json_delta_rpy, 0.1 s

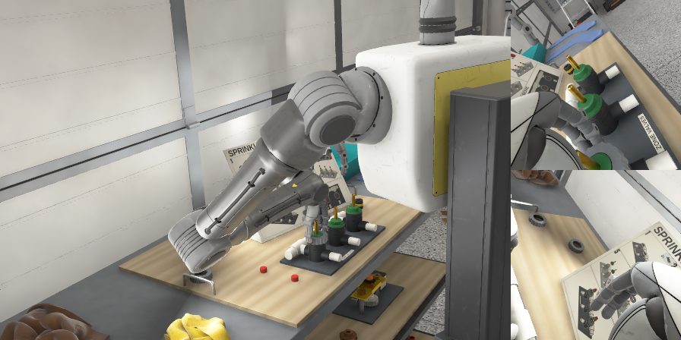R 607 -160 200, 0 0 -100, 55 84 0, 76, tips 11 5 134, 26 97 136, 7 97 136, -11 43 71. L 469 -9 91, 1 1 -100, -52 86 1, 53, tips 13 -16 134, 26 -85 135, 7 -85 135, -11 -43 65. Base. Camera -700 833 741, 83 -47 -30, -52 -85 -7

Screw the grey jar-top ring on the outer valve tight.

{"right": {"grip": 0.73}, "left": {"rotation": {"roll": 0.0, "pitch": -0.1, "yaw": -11.4}, "grip": 0.37, "ring": {"ring_x": 0.0, "ring_y": 0.0, "ring_z": -1.0}}}
